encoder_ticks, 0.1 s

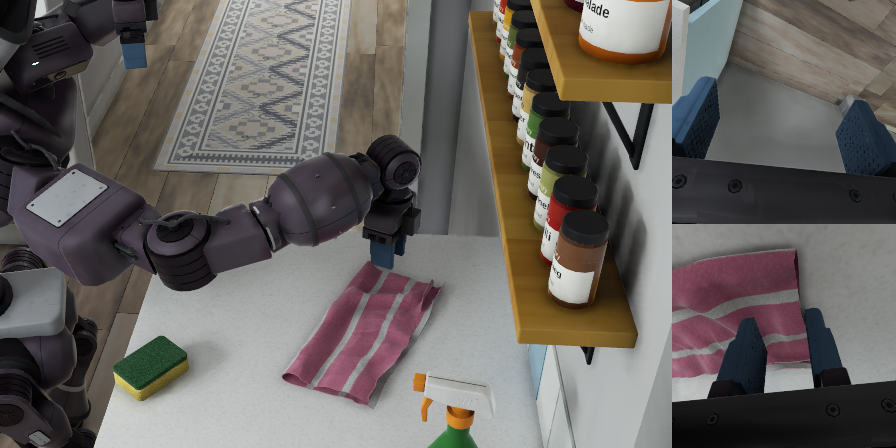R joints 114 80 -54 68 -95 105 -126, 833 -462 59, -2 -4 -100, 64 77 -4, 33. L joints 157 41 -56 111 -52 106 -64, 456 -52 269, 0 0 -100, 0 100 0, 94. Torso joints 56. Camera 501 -1605 990, 17 79 -59, 98 -20 1
3340,2955,1436,2821,972,3241,619,33,3836,2511,1414,3309,1458,3251,1316,94,56

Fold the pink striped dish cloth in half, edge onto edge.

3334,2956,1436,2824,972,3234,564,33,3836,2511,1414,3309,1457,3251,1315,94,57
